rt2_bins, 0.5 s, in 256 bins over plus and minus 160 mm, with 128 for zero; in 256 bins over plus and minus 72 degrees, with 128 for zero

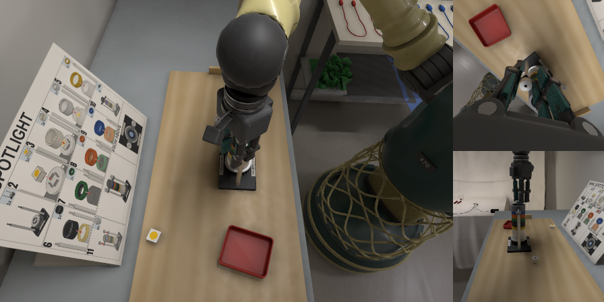R 744 -145 211, 0 1 -100, 15 -99 -1, 27. Camera 895 86 655, -25 -46 -85, -91 41 5

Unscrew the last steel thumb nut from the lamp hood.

0 123 137 128 128 128 193 217
